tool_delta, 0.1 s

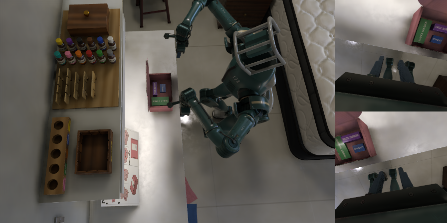R 78 1326 886, -8 100 0, -4 0 100, 40. L 93 1326 506, -8 100 0, -3 0 100, 41. Base. Camera 1514, 1 93 35, 100 -1 0

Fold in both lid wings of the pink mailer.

R506499500502497510500 L500500500
